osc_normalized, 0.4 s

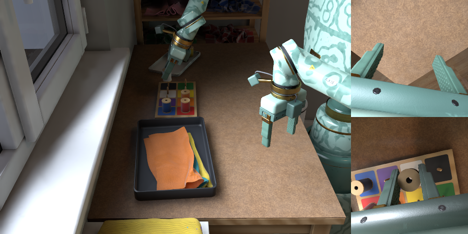R 570 -230 98, 43 -10 -90, -22 -98 0, 29. L 359 243 127, -1 1 -100, -92 -40 0, 80. Base. Camera 761 990 715, -15 -83 -54, -98 20 -3

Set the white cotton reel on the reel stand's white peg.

[-0.003, 0.001, -0.048, -0.015, -0.034, 0.000, 0.56, 0.000, 0.000, 0.000, 0.000, 0.000, 0.000, -0.45, 0.000, 0.000, 0.000]
